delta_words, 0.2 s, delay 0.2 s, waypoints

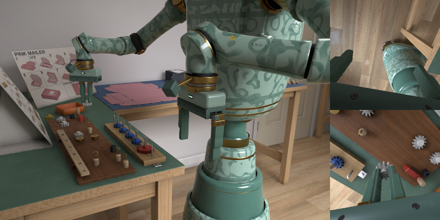R -301 286 1133, -1 100 0, -99 -1 16, 15. L 75 249 609, 0 100 0, -47 0 88, 110. Base. Camera 403, 0 28 96, 100 -1 0

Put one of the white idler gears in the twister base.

R right 90 near 40 ccw 1 tipright 1 close 15 L left 1 tipaway 0 B500500500
